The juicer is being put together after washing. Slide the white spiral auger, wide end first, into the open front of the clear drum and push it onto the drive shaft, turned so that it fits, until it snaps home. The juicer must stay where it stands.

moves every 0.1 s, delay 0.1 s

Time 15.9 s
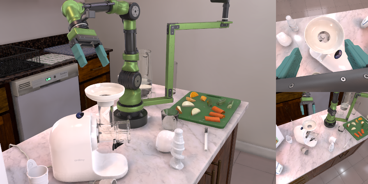C521 R465559480542576449440481422094e492522567

hold
R504500500
R511500499500499500500
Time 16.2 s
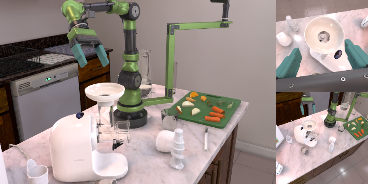C521 R466559480542576449440481422094e492522568

R522499498501498499500
R533499497502497499500
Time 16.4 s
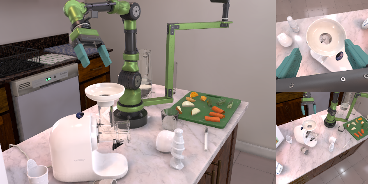C521 R470559479543576450441481421094e493522569

R544500496502496499500
R550503495503496498500
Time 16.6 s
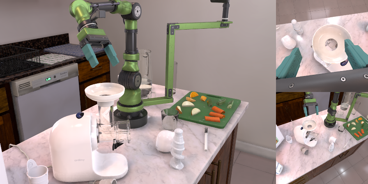C521 R479559478545576453444483419094e494522571

R552507495503496498500
R552512496503495498500
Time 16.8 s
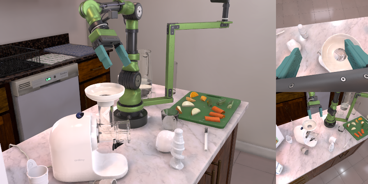C521 R491560477547577456446486417094e496522573

R550518496503495498500
R547523496503495498500
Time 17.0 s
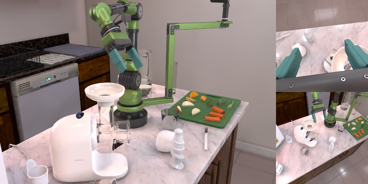C521 R502564476550577460449489415094e496523574

R544529497503495498500
R540534497502495498500
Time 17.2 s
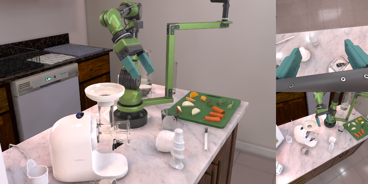C521 R511570476552577464452491413094e496522573

R536538497502495498500
R532542498503495498500
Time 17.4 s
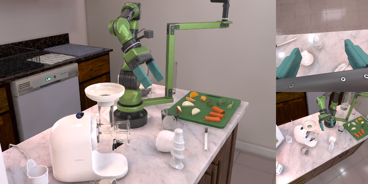C521 R519579475555577467455493411094e495522571

R528545499503495498500
R524546499502496499500
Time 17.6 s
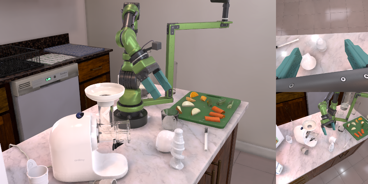C521 R526588475557577471459496409094e494522566

R519545499502497499500
R515542499502497499500
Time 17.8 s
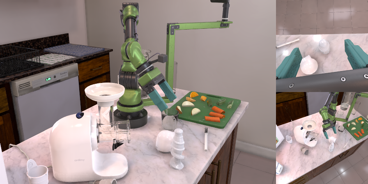C521 R530598474558577474461498408094e493522560

R511533500501497499500
R508522500501498499500
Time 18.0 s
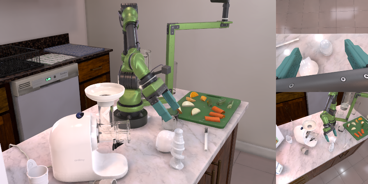C521 R533606474559577476463499407094e492522555

R504512500
R501505500
